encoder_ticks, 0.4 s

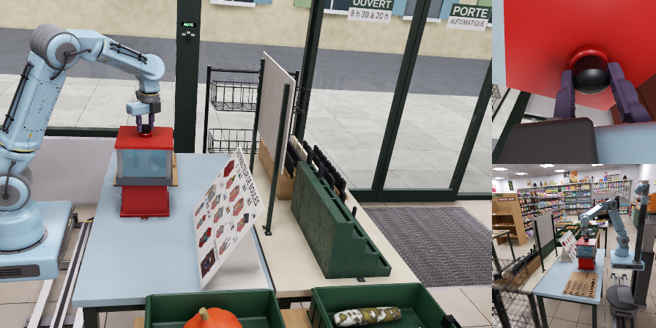R joints -8 17 31 99 -32 78 76, 447 243 1104, 0 0 -100, -84 -55 0, 35. Torso joints 504. Base. Camera 422 -1161 1625, 23 88 -42, 97 -22 9
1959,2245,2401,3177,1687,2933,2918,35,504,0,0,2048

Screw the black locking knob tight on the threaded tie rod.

1935,2233,2355,3186,1708,2926,3115,1,504,0,0,2048
